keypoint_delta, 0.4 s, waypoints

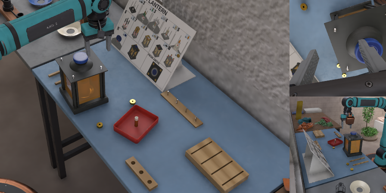R -133 1020 1276, 0 100 0, -89 0 -45, 70. Base. Camera 2105, 3 70 71, 100 -4 0

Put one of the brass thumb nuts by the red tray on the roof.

R605568485503499494497499506 B500500500
